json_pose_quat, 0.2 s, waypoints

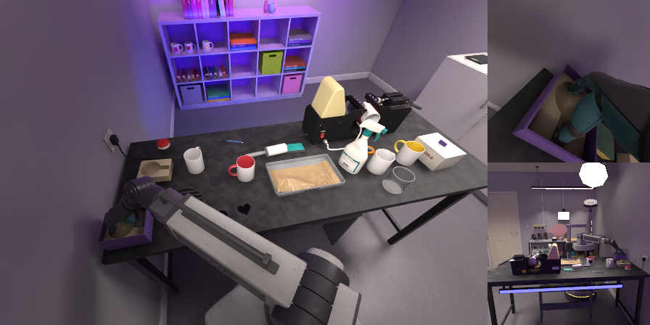R 465 447 47, 4 2 -100, 12 99 2, 81, tips 15 0 122, 23 96 121, 6 96 123, -8 31 78, -18 33 70. Base. Camera 28 148 757, 63 -21 -74, -32 -95 0
{"arm": {"position": [0.465, 0.447, 0.047], "rotation": [0.019, 0.059, 0.998, 0.010], "gripper": 0.081, "thumb": [0.015, 0.000, 0.122], "index": [0.023, 0.096, 0.121], "middle": [0.006, 0.096, 0.123], "ring": [-0.008, 0.031, 0.078], "little": [-0.018, 0.033, 0.070]}, "base": [0.000, 0.000, 0.000]}

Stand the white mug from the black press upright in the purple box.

{"arm": {"position": [0.465, 0.447, 0.097], "rotation": [0.019, 0.060, 0.998, 0.005], "gripper": 0.059, "thumb": [0.015, 0.012, 0.122], "index": [0.023, 0.084, 0.123], "middle": [0.006, 0.083, 0.123], "ring": [-0.009, 0.031, 0.078], "little": [-0.018, 0.032, 0.071]}}
